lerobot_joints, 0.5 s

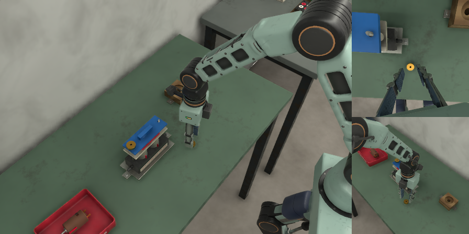R joints 12 31 -1 110 1 40 -11, 480 -102 914, 0 0 -100, -5 -100 0, 41. Torso joints 375. Base. Camera 333 531 1841, 19 -59 -79, -95 -31 1
{"j1.pos": 12.0, "j2.pos": 30.6, "j3.pos": -1.0, "j4.pos": 109.8, "j5.pos": 0.8, "j6.pos": 39.8, "j7.pos": -10.8, "grip.pos": 30, "t1.pos": 374.9, "forward.pos": 0.0, "left.pos": 0.0, "turn_left.pos": 0.0}

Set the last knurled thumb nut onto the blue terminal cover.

{"j1.pos": 12.2, "j2.pos": 34.0, "j3.pos": -0.8, "j4.pos": 110.1, "j5.pos": 0.7, "j6.pos": 36.1, "j7.pos": -11.3, "grip.pos": 30, "t1.pos": 375.0, "forward.pos": -0.1, "left.pos": -0.1, "turn_left.pos": 0.0}
